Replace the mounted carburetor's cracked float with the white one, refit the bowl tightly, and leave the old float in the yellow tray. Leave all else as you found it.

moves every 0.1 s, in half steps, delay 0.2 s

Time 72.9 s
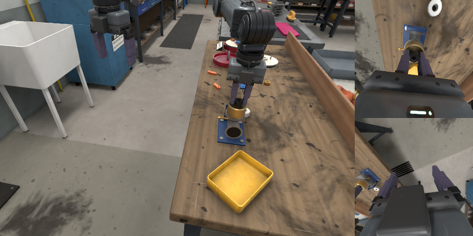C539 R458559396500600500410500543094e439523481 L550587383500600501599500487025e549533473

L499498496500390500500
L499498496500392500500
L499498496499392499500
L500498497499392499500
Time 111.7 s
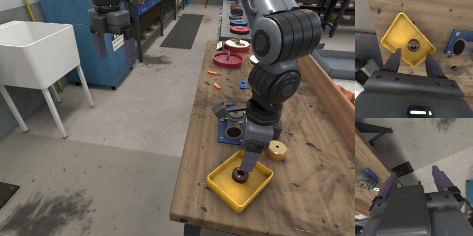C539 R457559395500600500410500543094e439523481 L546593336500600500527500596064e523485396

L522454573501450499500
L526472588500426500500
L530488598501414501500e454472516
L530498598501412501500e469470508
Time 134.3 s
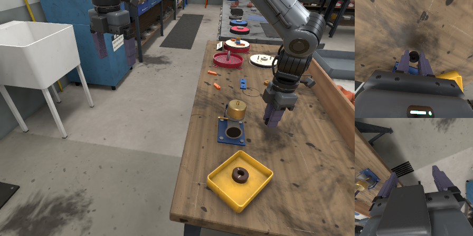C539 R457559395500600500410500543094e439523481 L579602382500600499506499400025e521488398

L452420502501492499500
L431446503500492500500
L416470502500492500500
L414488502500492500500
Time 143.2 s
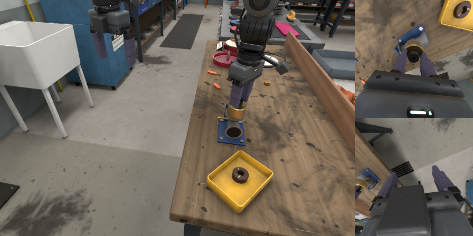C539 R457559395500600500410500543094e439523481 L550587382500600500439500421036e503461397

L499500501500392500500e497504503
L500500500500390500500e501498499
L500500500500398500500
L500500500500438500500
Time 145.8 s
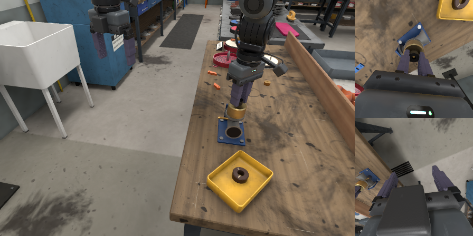C539 R457559395500600500410500543094e439523481 L549587382500600501411500455025e495473406

L503500497500608500500e500506503
L503500497500608500500e503498497
L503500497500608500500e503500497
L503500497500606500500e503500497
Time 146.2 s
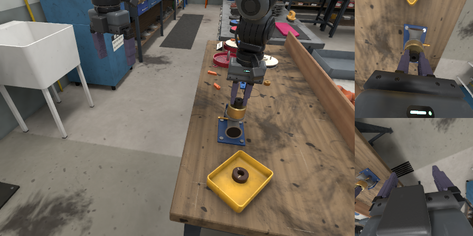C539 R457559395500600500410500543094e439523481 L549587382500600500410500544025e494477410

L503500497500608500500e503500497
L503500497500608500500e503504500
L503500497500608500500e503500497
L503500497500608500500e503500497
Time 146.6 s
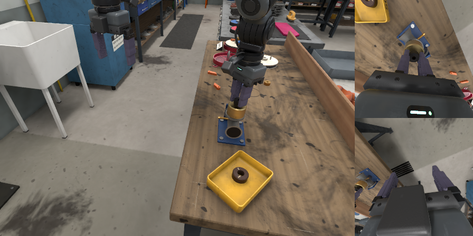C539 R457559396500600500410500543094e439523481 L549587383500600500470500595025e494477410

L503500497501608499500e501502499
L503500497501608499500e500506503
L503500497500608500500e501504501
L503500497500608500500e501500499
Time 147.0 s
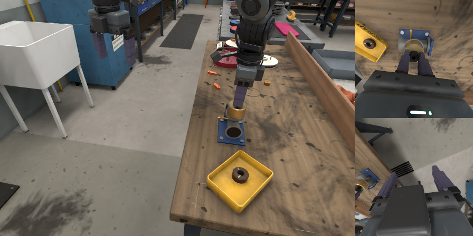C539 R457560396500600500410500543094e439523481 L549587383500600500549500587025e494478410

L503500497501608499500e497502503
L503500497501608499500
L503500497500600500500
L503500497499562499500e497514511
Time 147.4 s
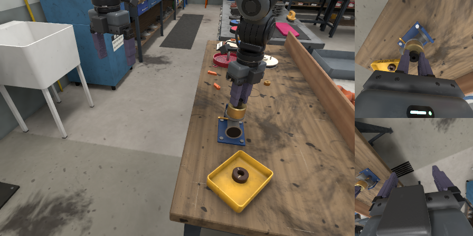C539 R457560395500600500410500543094e439523481 L549587383500600500594500533025e494478410

L503500497499522499500
hold
hold
L500500500500500500500
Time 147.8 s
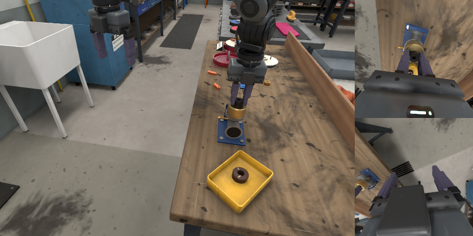C539 R457559395500600500410500543094e439523481 L549587383500600500599500486025e493481412

hold
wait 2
L501500499500500500512
hold
hold
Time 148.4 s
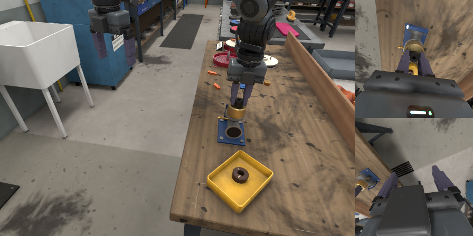C539 R457559395500600500410500543094e439523481 L549587383500600500599500486025e493481412

hold
hold
L499500501
L500500500500482500500
L501500499499440499500
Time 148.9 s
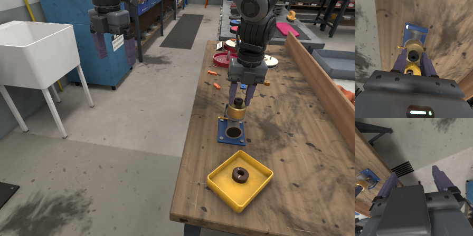C539 R457559395500600500410500543094e439523481 L550587382500600500599500486037e493481412

L501500499499406499500e506472480
L500500500500394500500
L501498499500392500500
L500500500500392500500e513466473
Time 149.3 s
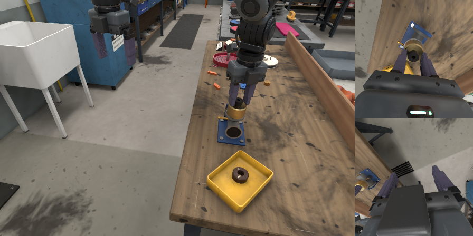C539 R457559395500600500410500543094e439523481 L550587382500600500593500536037e494476409

L500500500500392500500
L500498500500392500500
L500500500500392500500e520468475
L499500499500392500500
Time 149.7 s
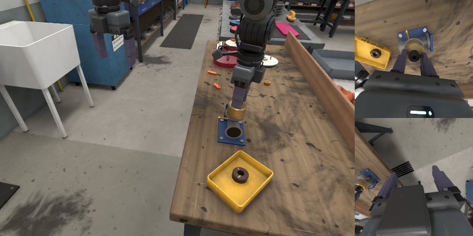C539 R457559395500600500410500543094e439523481 L550587382500600500546500589037e496471405

L500500500500392500500
L499500501500392500500
L500500500500392500500e514480486
L501500499499392499500e506492494
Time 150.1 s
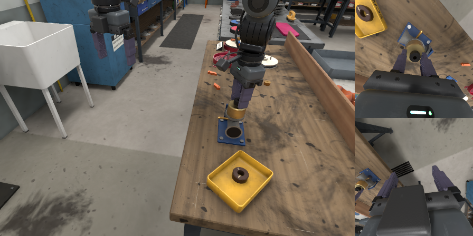C539 R457559395500600500410500543094e439523481 L550587382500600500455500589037e502462398

L500500500499392499500e501496499
L499500501500392500500e500500500
L500500500500392500500e497504503
L501500501500392500500e497506503
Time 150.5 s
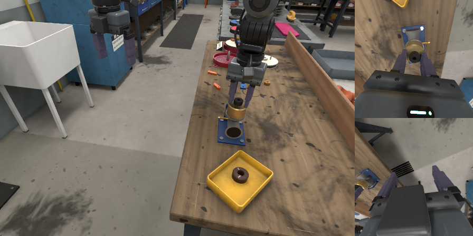C539 R457559395500600500410500543094e439523481 L550587382500600500407500537037e503461397

L500500500500392500500e500500500
L500500500500392500500e500500500
L500500500500392500500e501498499
L501500501500392500500e503496497
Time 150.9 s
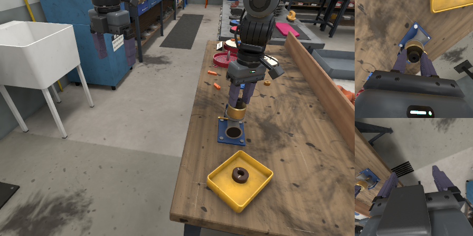C539 R457559395500600500410500543094e439523481 L550587382500600500415500448037e503461398

L500500500499390499500e500498500
L500500500500392500500e497504503
L500500500500392500500e497506503
L500500500500392500500e503496497
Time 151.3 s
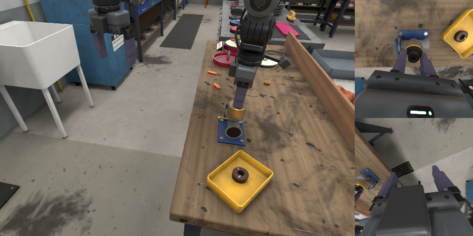C539 R457559395500600500410500543094e439523481 L550587382500600500481500402037e503461397

L500500500500410500500
L500500500500452500500
L500498500500486500500
hold
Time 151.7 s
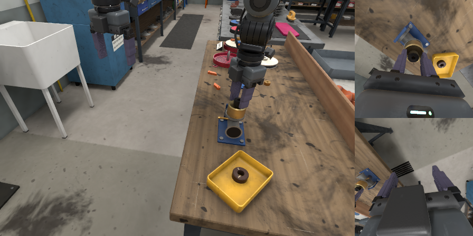C539 R457559395500600500410500543094e439523481 L550587382500600500550500414037e505460396

hold
L500500500500500500463
hold
hold
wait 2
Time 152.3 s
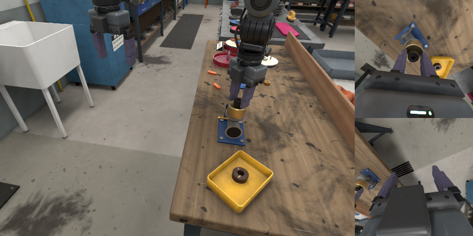C539 R457559395500600500410500543094e439523481 L550587382500600500552500415037e505459396

hold
hold
hold
L502500496499518499500
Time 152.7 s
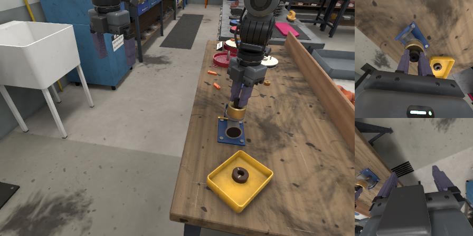C539 R457559395500600500410500543094e439523481 L550587383500600500552500415025e505459396

L502500496499560499500
L502500496500594500500
L503500497500608500500
L503502497499610499500
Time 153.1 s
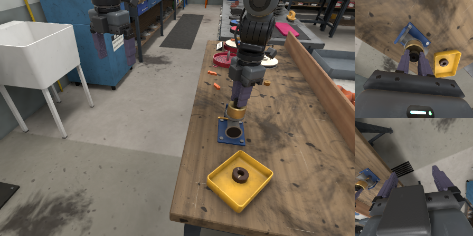C539 R457559396500600500410500543094e439523481 L550587383500600501515501401025e502463399

L503502497499610499500
L501502499500610500500
L501502499500610500500
L501502499500610500500
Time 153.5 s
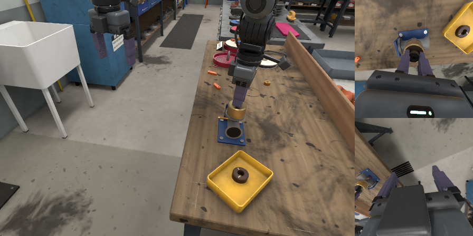C539 R457559395500600500410500543094e439523481 L550587382500600500445500417025e497469403

L503502497500608500500
L501502499500610500500e494520514
L501502499500610500500e498512507
L501502499500610500500e501500499
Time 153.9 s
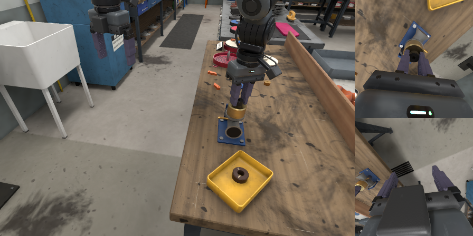C539 R457559395500600500410500543094e439523481 L549587382500600500401500485025e494476409

L503502497500610500500e501502499
L503502497500608500500e503504500
L503502497500610500500e501500499
L503502497500610500500e501504501
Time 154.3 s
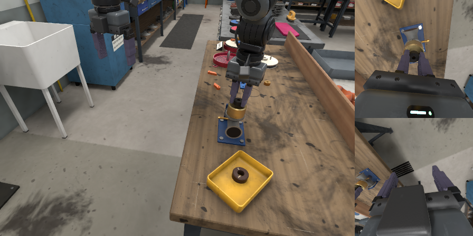C539 R457559396500600500410500543094e439523481 L549587382500600500429500570025e494477410

L503502497500608500500e501502499
L503502497500610500500e501502499
L503502497500610500500e501502499
L503502497500610500500e503500497
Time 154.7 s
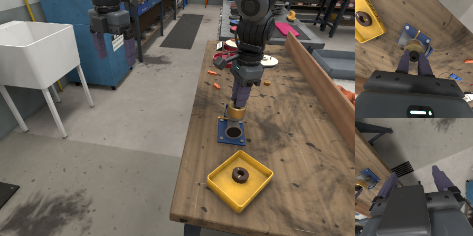C539 R457560395500600500410500543094e439523481 L549587383500600500494500600025e494477410

L503502497500610500500e503504500
L503502497500610500500e503500497
L503502497501608499500e504504499
L503502497501608499500e504504499
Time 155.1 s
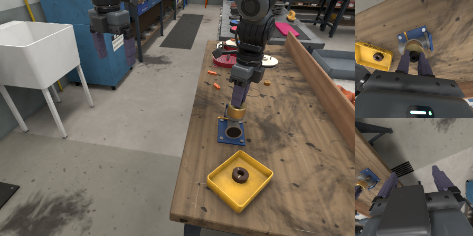C539 R457559395500600500410500543094e439523481 L549587383500600500577500564025e494477410

L503502497500610500500
L503502497499592499500e497520514
L503502497499550499500
hold
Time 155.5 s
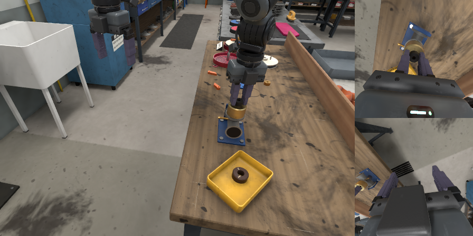C539 R457559395500600500410500543094e439523481 L549587383500600500600500499025e493479411

hold
L501500499500500500500
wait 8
L500500500500500500512
hold
hold
hold
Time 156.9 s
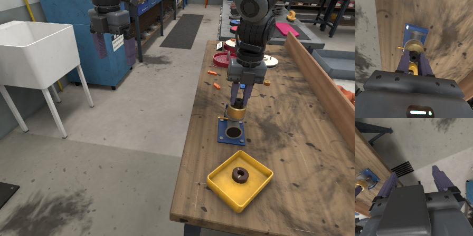C539 R457559395500600500410500543094e439523481 L549587383500600500599500485025e493480412

L500500500
hold
L501500499500480500500
L501500499499436499500
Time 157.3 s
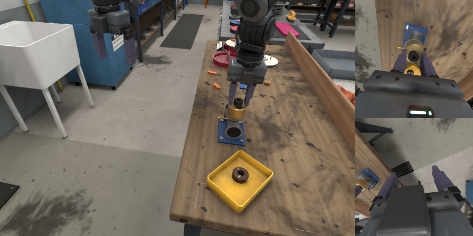C539 R457559395500600500410500543094e439523481 L550587383500600500599500485037e493480412

L500502497499404499500e508472479
L500500497500394500500
L501498499500390500500
L500500500500390500500e515468475
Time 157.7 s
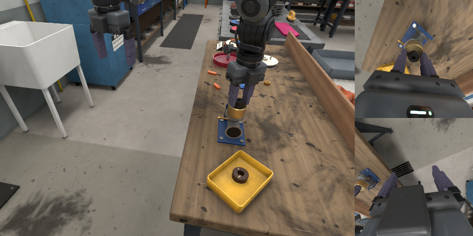C539 R457559395500600500410500543094e439523481 L550588382500600500593500537037e494477409

L500502503500392500500
L500500500500392500500e519464474
L500500500500392500500
L501498499500392500500
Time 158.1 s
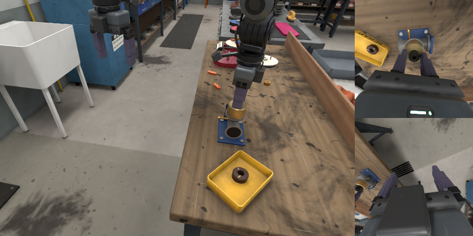C539 R457559395500600500410500543094e439523481 L550588382500600500524500597037e498468402

L500500500500392500500e526468475
L499500501500392500500e514480486
L500500500499392499500e501498499
L500500500499392499500e503496497
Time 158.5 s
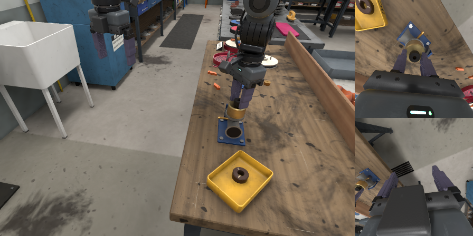C539 R458559395500600500410500543094e439523481 L550587382500600500445500583037e503462398

L500498500500392500500e503496497
L500498500500392500500e499502501
L499502501500392500500e499502501
L500502500500392500500e500500500
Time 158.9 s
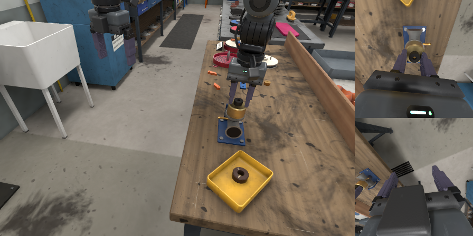C539 R457559395500600500410500543094e439523481 L550587382500600500401500516037e503462398

L501500499500392500500e499502501
L500500500500392500500e501498499
L500500500499392499500e503494497
L500500500499390499500e500500500
